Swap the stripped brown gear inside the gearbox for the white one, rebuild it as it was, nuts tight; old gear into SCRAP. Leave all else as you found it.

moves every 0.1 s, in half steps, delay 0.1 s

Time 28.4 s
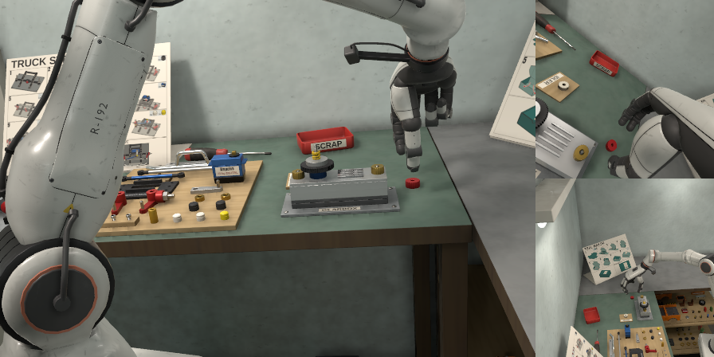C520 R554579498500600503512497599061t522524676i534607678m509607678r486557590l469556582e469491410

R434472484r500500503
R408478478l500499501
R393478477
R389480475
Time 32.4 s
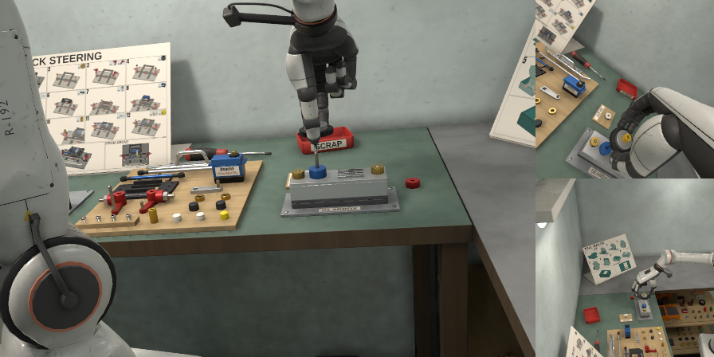C520 R514561489500600503512497599046t521531677i533598678m509600678r486561579l469560572e434481390

R555518510
R571532514
R582536515
R588538518
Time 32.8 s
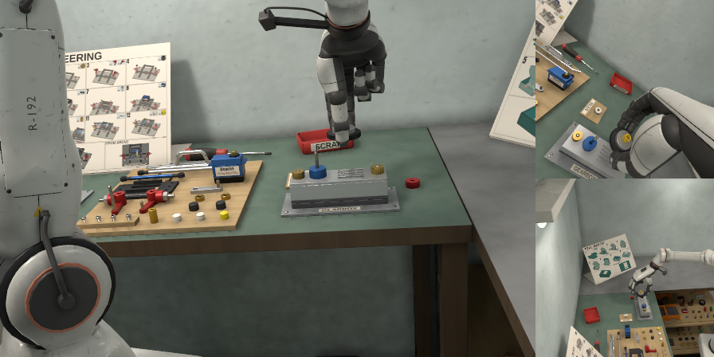C520 R527566491500600502512498599046t521531677i533598678m509600678r485561579l469560572e444482397

R590538517
R586538517
R584536516
R573530515
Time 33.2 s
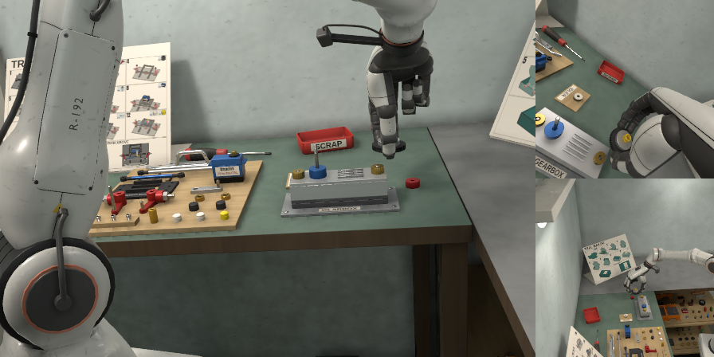C520 R546575495499600502512498599046t521531677i533598678m509600678r485561579l469560572e461487406

R557526511
R533522506
R514518503
R502510501
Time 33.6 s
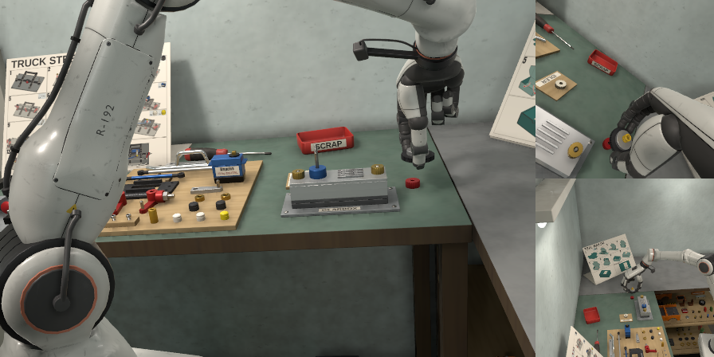C520 R558581498499600502512498599046t521531677i533598678m509600678r485561579l469560572e472493412

R498502499t500515497i500494499m500492498
hold
hold
hold
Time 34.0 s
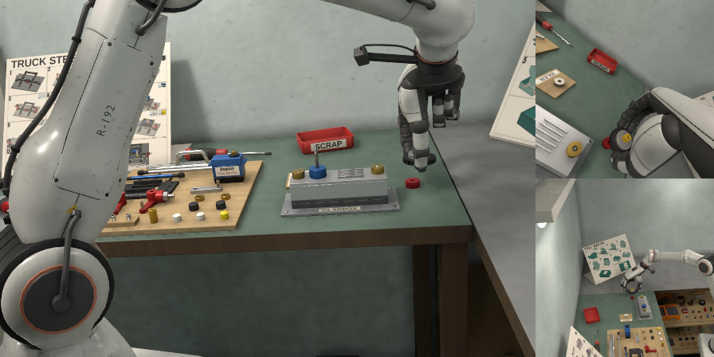C520 R558582498500600503512497599046t521532677i534598678m509600678r485561579l469560572e473493412

hold
R496496498
hold
R498496499
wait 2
Rt502515497
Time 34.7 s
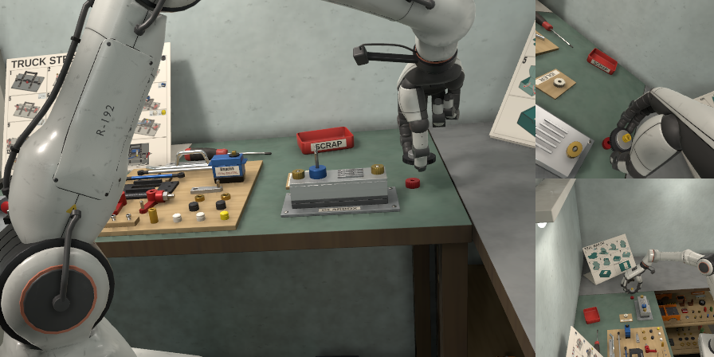C520 R558582498500600503512497599046t521532677i534598678m509600678r485561579l469560572e473493412

R494506499
R486520502
R483530503
R486532502
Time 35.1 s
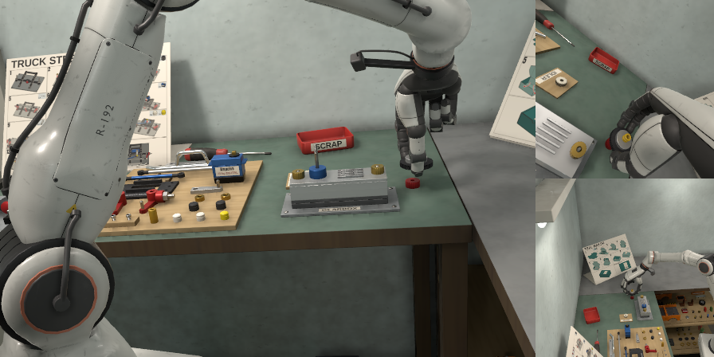C520 R556585498500600503512497599046t522532677i534598678m509600678r485561579l469560572e472493412

R493528501
R496522498
R499512497
R499504497
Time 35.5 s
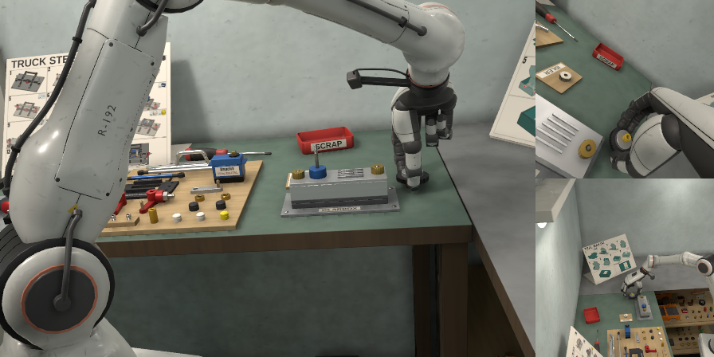C520 R555591499500600503512497599046t522532677i534598678m509600678r485561579l469560572e473493413

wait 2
Rt500507499i499497500m500496499
Rt500499500i500499500m500499500
Ri500501500m500501500
Rt500499500i500502500m500502500
Rt500499500i500503500m500503500
Rt500498500i500503500m500503500
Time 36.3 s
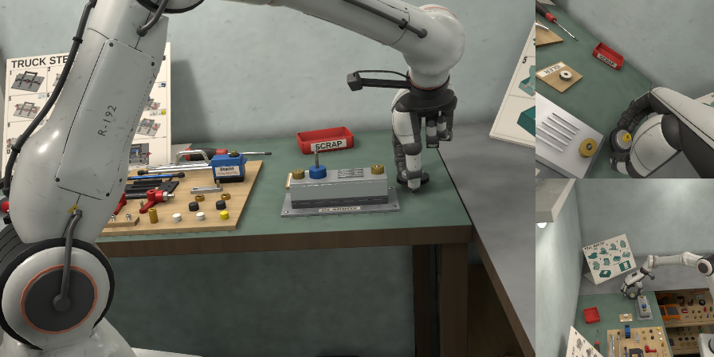C520 R555591498500600503512497599050t522530677i534600678m509603678r485561579l469560572e473493413

Rt500497500
Rt500499500i500503500r500499502l500499502
Rr500497509l501497507
Ri499501500r500498506l501498505
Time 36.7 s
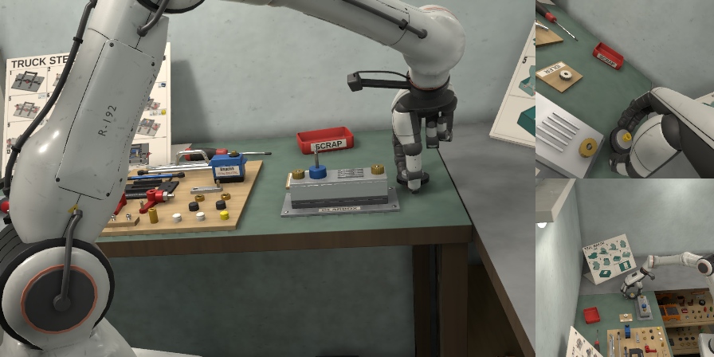C520 R555592498500600503512497599055t522527677i534604678m509605678r485560581l468559573e473494413

R498486499r501496506l501498507
R498464499r501497505l501499506
R498444499l501499505
R498438499r500500503
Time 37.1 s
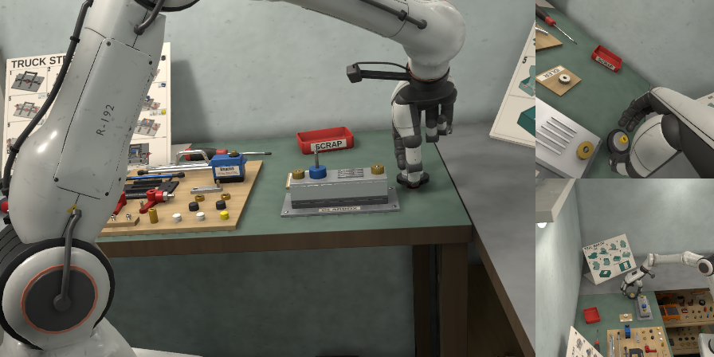C520 R555587499500600503512497599055t522528677i533604678m509605678r486556590l470556583e472493412

R492438498r499501502l500500501
R480442494
R459458488r500501502
R429476482
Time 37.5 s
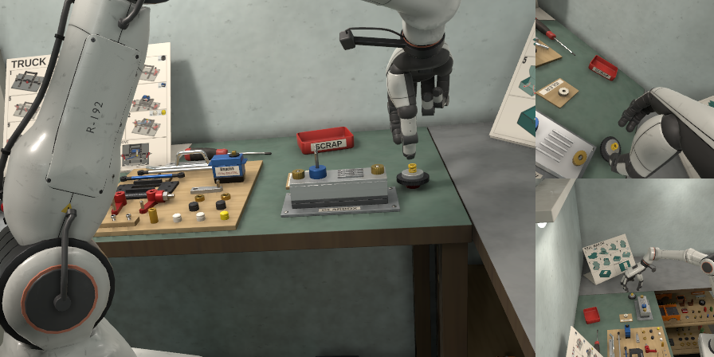C520 R552574498500600503512497599055t522528677i533604678m509605678r486556593l469556584e468490410

R402488477
R382492471
R380492470
R388494472
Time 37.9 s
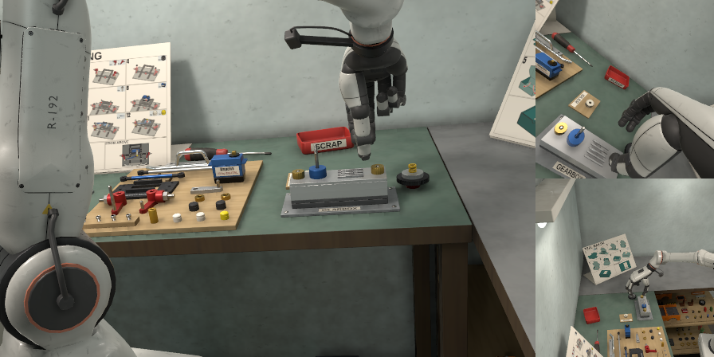C520 R531572493501600503513497599055t522528677i533604678m509605678r486557594l469556584e452483401

R406504477
R434518484
R464530491
R487534495
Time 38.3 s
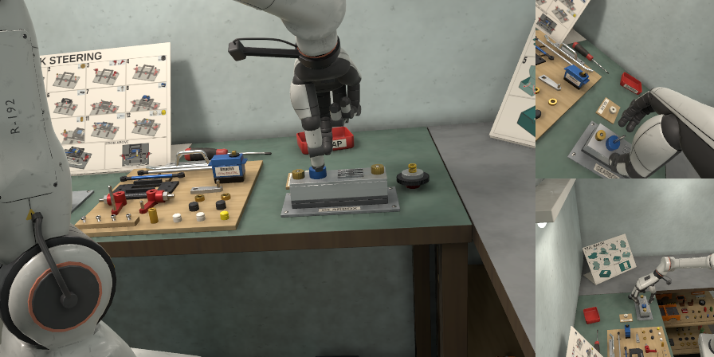C520 R513574488501600503513497599055t522528677i533604678m509605678r486557594l469556584e437481391

R498526499
hold
hold
hold
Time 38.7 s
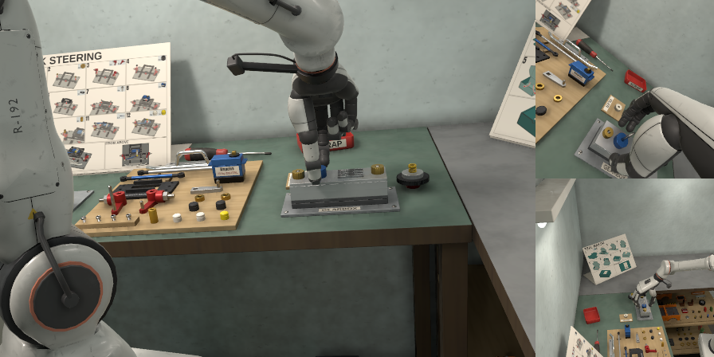C520 R512579488500600503512497599055t522528677i533604678m509605678r486557594l469556584e437481392

hold
hold
hold
R500500500
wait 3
Rt500506500i500495500m500494500
R501500498
Rt500505500i500494500m500494500
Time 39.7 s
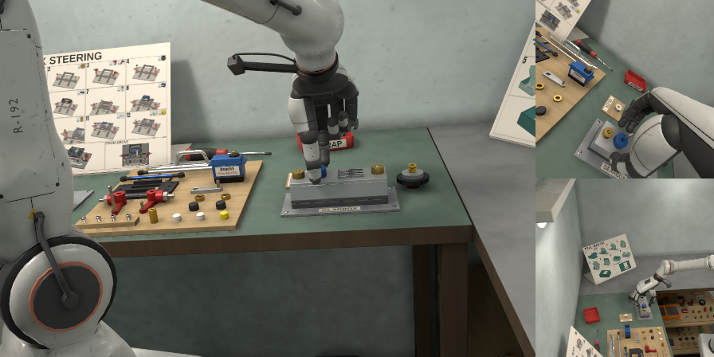C520 R512579488500600503512497599049t522531677i533601678m509601678r486557594l469556584e437481392

Rt500504500i500494500m500494500
Rt500504500i500494500m500494500
Rt500505500i500494500m500494500
Rt499505500i500494500m500494500
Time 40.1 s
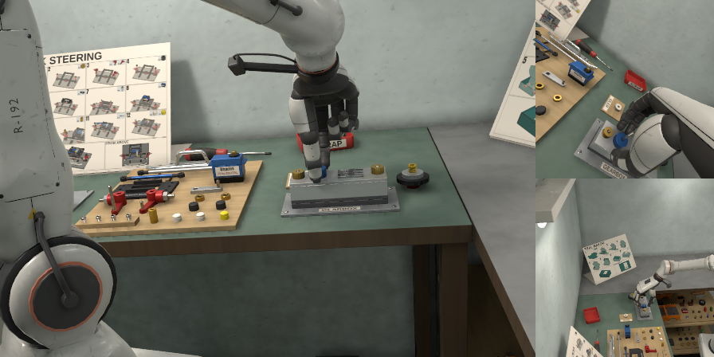C520 R512579488500600503512497599036t522537677i533594678m509594678r486557594l469556584e437481392

Rt499505500i500494500m500494500
Rt500505500i500494500m500494500
Rt500505500i500494500m500494500
Rt500505500i500499500m500499499
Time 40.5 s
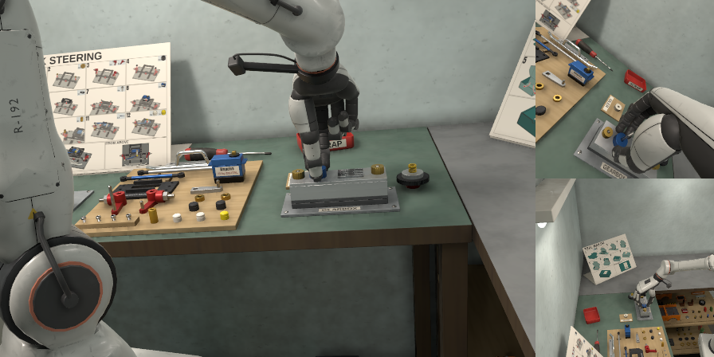C520 R512579488500600503512497599023t521542677i534587679m509587679r486557594l469556584e437481392

Rt500504499i500497499m500497498r500500499
Rt501510497i499495498m500494497r500501497l501500497
Rt501514495i499492497m500491496r500500496l501501496
Rt501515495i498492497r500500496
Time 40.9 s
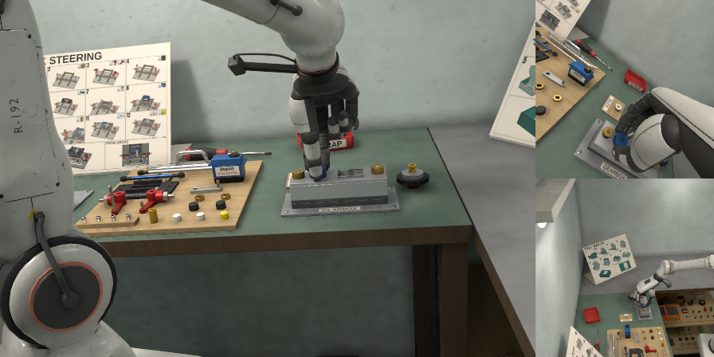C520 R512579488500600503512497599021t521544677i534586678m509587678r486557592l470556582e437481392

Rt501514496m499491497r500500496l501501496
Rr500500496
Rr500501496l500501497
Rr499501496l500501497
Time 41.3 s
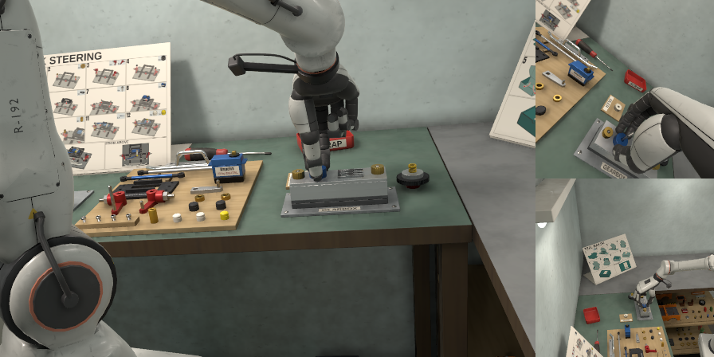C520 R512579488500600503512497599020t521544676i533585678m508586678r486557586l470557578e437481392

R498490499
R498478499r499501496l500501497
R499462497
R501448498
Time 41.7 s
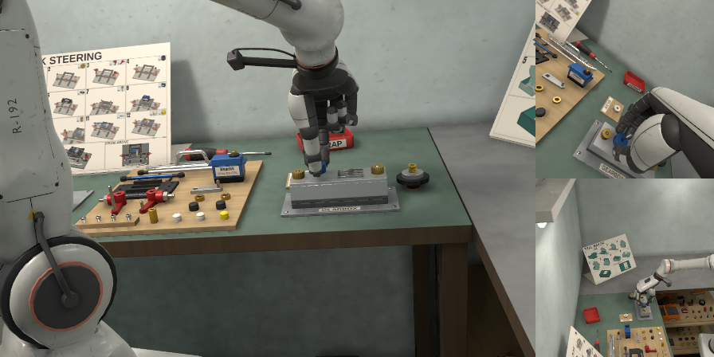C520 R512577488500600503512497599020t521544676i533585678m508586678r486558583l469559575e437481392

R501440498r500502498l500500499
R500436500
R504444497
R511456497
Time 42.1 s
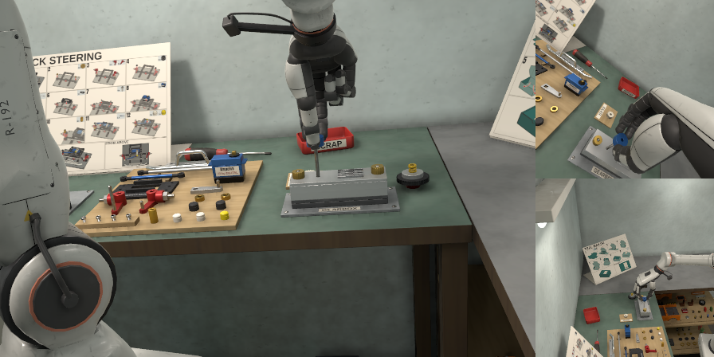C520 R512563488500600503512497599020t521544676i533585678m508586678r486560580l469559573e434481390

R527484496
R546514494
R551540492
R542556492
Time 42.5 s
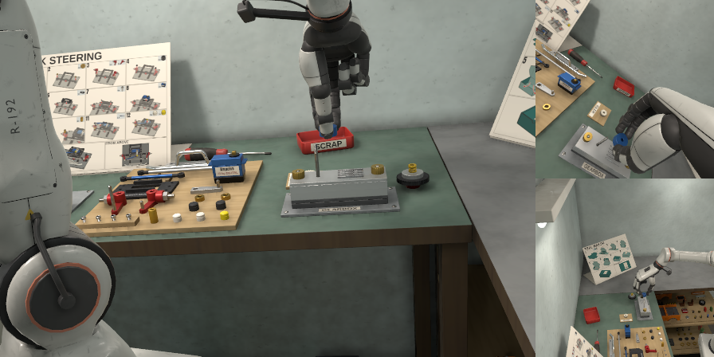C520 R520562487500600503512497599020t521544676i533585678m508586678r486560580l469559573e437481392

R525560495
R509556496
R499544497
R498530499
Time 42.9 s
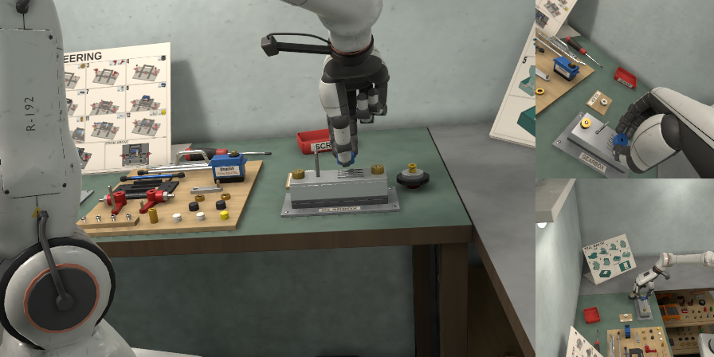C520 R524574486499600503512497599020t521544676i533585678m508586678r486560580l469559573e444481396

R498516499
R498506499
hold
hold
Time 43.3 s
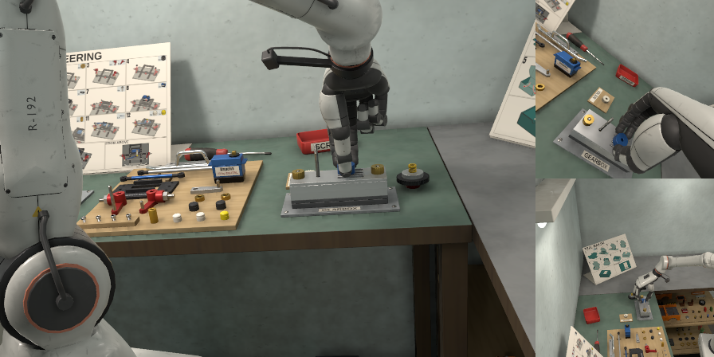C520 R524578486500600503512497599020t521544676i533585678m508586678r486560580l469559573e444482396

hold
Rt500507498i500496499m500496498
Rt500499500i500499500m500499500
Ri500501500m500501500
Rt500499500i500502500m500502500
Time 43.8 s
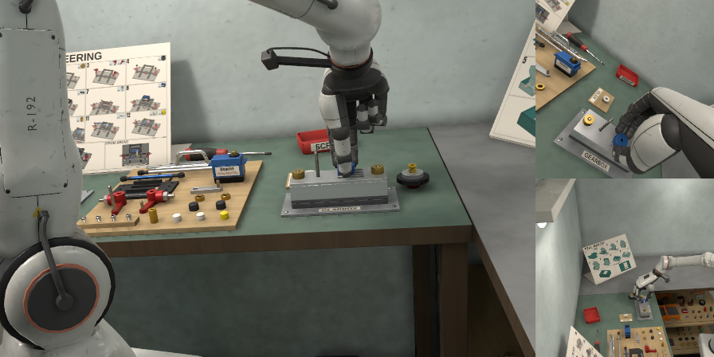C520 R524578486500600503512497599022t521542676i534586678m508586679r486560580l469559573e444482396

Rt500499500i500503500m500503500
Rt500498500i500503500m500503500
Rt500497500i500503500m500503500
Rt500498500i500504500m500504500r500497504l500500503
